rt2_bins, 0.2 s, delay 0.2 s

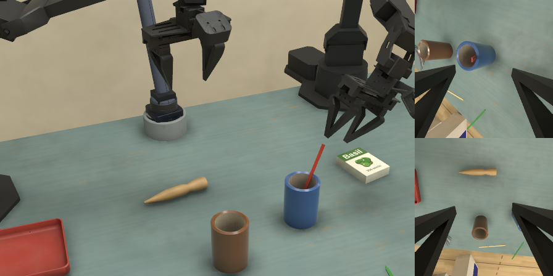R 279 -68 267, 2 -2 -100, -2 100 -2, 66. L 425 162 156, -9 -54 -84, -18 84 -51, 66. Camera 1154 -488 734, -76 39 -52, 47 88 -3

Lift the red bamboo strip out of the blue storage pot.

0 128 128 128 128 128 128 0 128 127 128 127 128 128 24
